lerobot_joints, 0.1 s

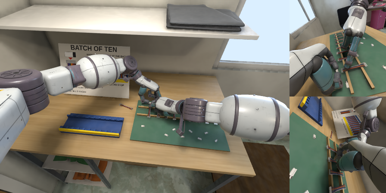R joints 89 54 -93 119 19 -42 33, 674 -106 32, 41 -10 -91, 57 80 17, 0, tips 45 96 117, 41 136 150, 7 49 80. L joints 98 22 -95 64 126 -62 -59, 745 -36 19, -30 -5 -95, 1 100 -6, 4, tips 24 -40 133, 27 -72 135, 9 -56 79. Torso joints 469. Base. Head 0 46. Camera 204 0 630, 70 0 -72, 0 -100 0
{"right_j1.pos": 88.6, "right_j2.pos": 53.5, "right_j3.pos": -93.1, "right_j4.pos": 118.7, "right_j5.pos": 19.1, "right_j6.pos": -41.8, "right_j7.pos": 33.1, "right_grip.pos": 0, "right_thumb_x.pos": 44.5, "right_thumb_y.pos": 95.9, "right_thumb_z.pos": 117.2, "right_index_x.pos": 40.5, "right_index_y.pos": 135.6, "right_index_z.pos": 149.9, "right_middle_x.pos": 7.4, "right_middle_y.pos": 49.5, "right_middle_z.pos": 80.0, "left_j1.pos": 98.4, "left_j2.pos": 22.2, "left_j3.pos": -94.8, "left_j4.pos": 64.3, "left_j5.pos": 126.3, "left_j6.pos": -62.5, "left_j7.pos": -58.6, "left_grip.pos": 3, "left_thumb_x.pos": 24.4, "left_thumb_y.pos": -39.8, "left_thumb_z.pos": 133.2, "left_index_x.pos": 26.9, "left_index_y.pos": -72.3, "left_index_z.pos": 135.3, "left_middle_x.pos": 8.8, "left_middle_y.pos": -55.5, "left_middle_z.pos": 79.0, "t1.pos": 468.7, "forward.pos": 0.0, "left.pos": 0.0, "turn_left.pos": 0.0, "pan.pos": -0.1, "tilt.pos": 45.7}

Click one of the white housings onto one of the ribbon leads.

{"right_j1.pos": 87.8, "right_j2.pos": 53.4, "right_j3.pos": -92.9, "right_j4.pos": 118.3, "right_j5.pos": 18.1, "right_j6.pos": -41.4, "right_j7.pos": 33.4, "right_grip.pos": 0, "right_thumb_x.pos": 44.6, "right_thumb_y.pos": 95.7, "right_thumb_z.pos": 116.9, "right_index_x.pos": 40.5, "right_index_y.pos": 135.7, "right_index_z.pos": 149.9, "right_middle_x.pos": 7.4, "right_middle_y.pos": 49.5, "right_middle_z.pos": 79.9, "left_j1.pos": 97.9, "left_j2.pos": 20.4, "left_j3.pos": -94.4, "left_j4.pos": 60.4, "left_j5.pos": 127.9, "left_j6.pos": -66.5, "left_j7.pos": -58.8, "left_grip.pos": 0, "left_thumb_x.pos": 25.3, "left_thumb_y.pos": -46.8, "left_thumb_z.pos": 130.4, "left_index_x.pos": 28.0, "left_index_y.pos": -65.6, "left_index_z.pos": 132.1, "left_middle_x.pos": 8.8, "left_middle_y.pos": -55.5, "left_middle_z.pos": 78.9, "t1.pos": 468.8, "forward.pos": 0.0, "left.pos": 0.1, "turn_left.pos": 0.0, "pan.pos": 0.0, "tilt.pos": 45.7}
